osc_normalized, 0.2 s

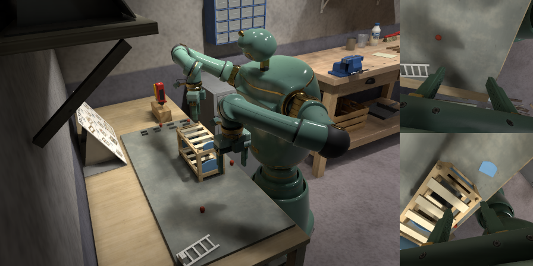R 412 -94 210, 0 1 -100, -58 -81 -1, 51. L 463 309 199, 1 0 -100, -100 0 -1, 76. Base. Camera 852 991 763, -33 -81 -48, -91 41 -7

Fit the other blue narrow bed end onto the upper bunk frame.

[-0.054, -0.296, -0.019, -0.005, 0.015, -0.246, 0.08, 0.000, 0.000, 0.000, 0.000, 0.000, 0.000, -0.38, 0.000, 0.000, 0.000]
